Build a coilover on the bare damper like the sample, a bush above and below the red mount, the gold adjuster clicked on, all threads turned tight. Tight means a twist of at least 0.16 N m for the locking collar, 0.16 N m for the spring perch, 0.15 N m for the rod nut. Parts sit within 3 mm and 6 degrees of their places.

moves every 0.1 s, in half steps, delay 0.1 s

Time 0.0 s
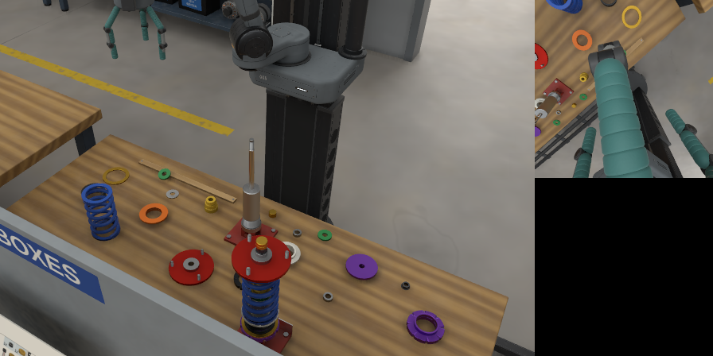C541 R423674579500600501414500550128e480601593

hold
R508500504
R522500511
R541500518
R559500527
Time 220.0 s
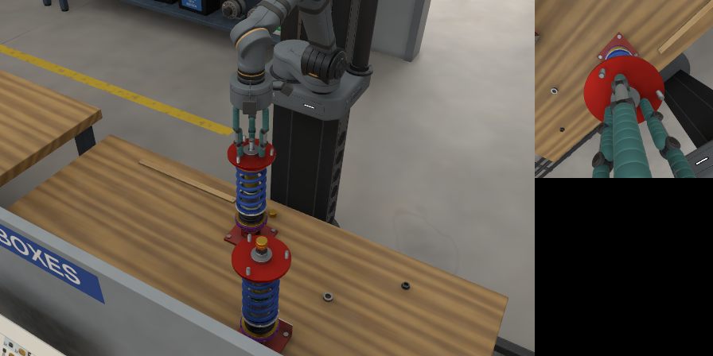C541 R497709520500600500415500553054e531617565

hold
hold
R500488500
R500466500
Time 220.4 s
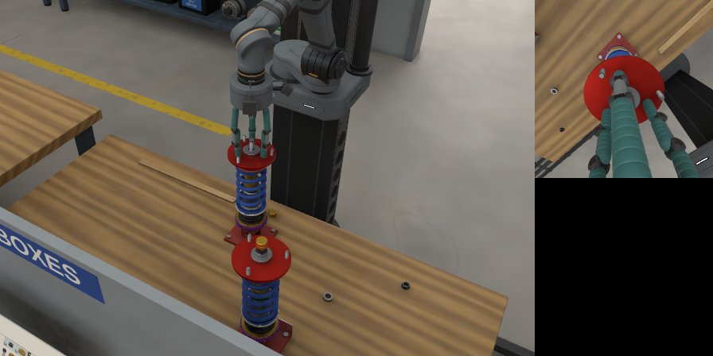C541 R498708520501600500415500553058e531617566

R500446500
R500436500
R511450494
R527480480
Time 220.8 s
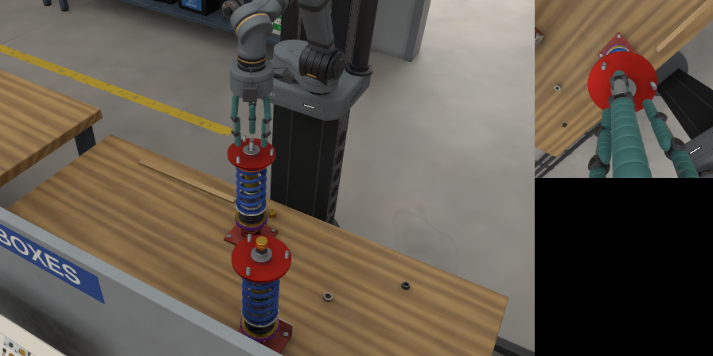C541 R498697520500600500415500553058e532615568

R552508462
R570524447
R579530439
R579534439
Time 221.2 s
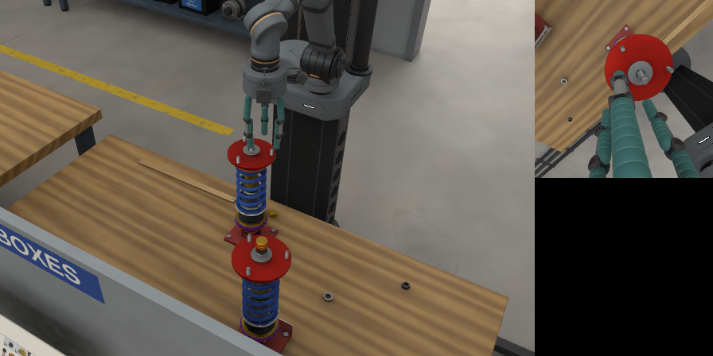C541 R509699511500600501415500553058e536617562

R577542439e529526457
R569554440e528532453
R562566443499500498486
R552574444
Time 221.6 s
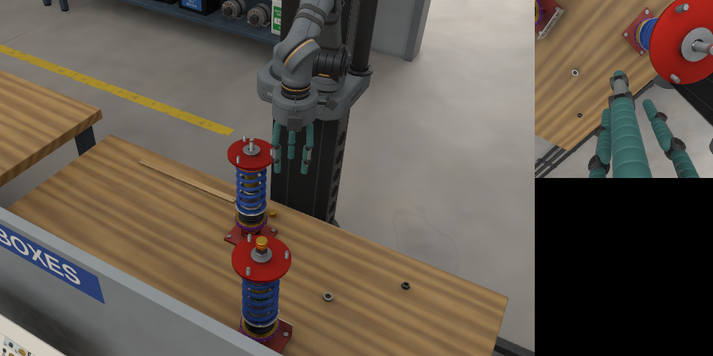C541 R525709498500600501415499553058e542624551

R545580447
R542584450
R537588451
R531592453
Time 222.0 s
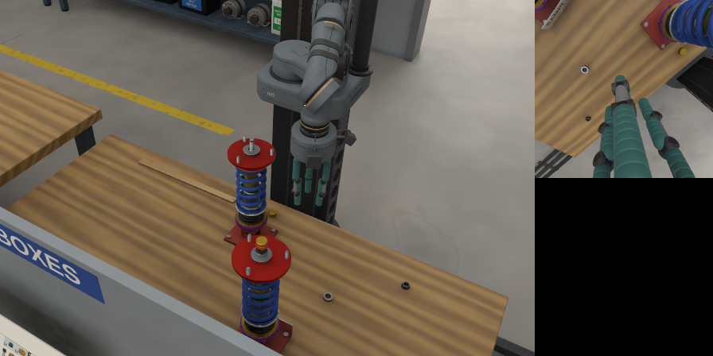C541 R535726487500600502415499553044e545634539

R528594456
R527594457
R525592455
R525594455
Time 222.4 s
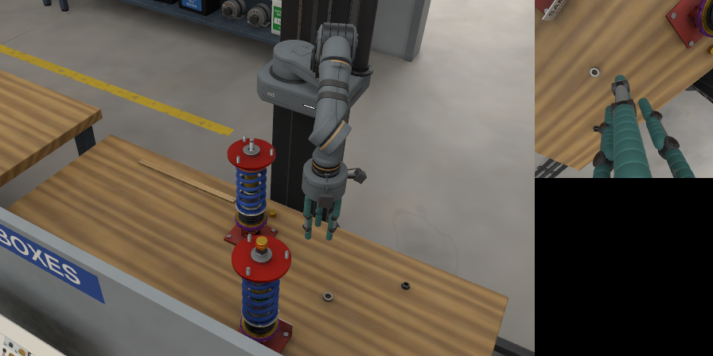C541 R541746478500600502415499553044e547648528

R525594455e512584459
R525592455
R522582461
R516566469
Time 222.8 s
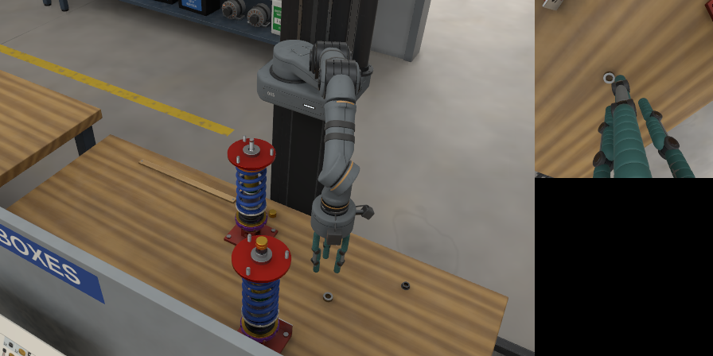C541 R547766469500600502415499553044e549666519

R509542480
R502518490
hold
hold
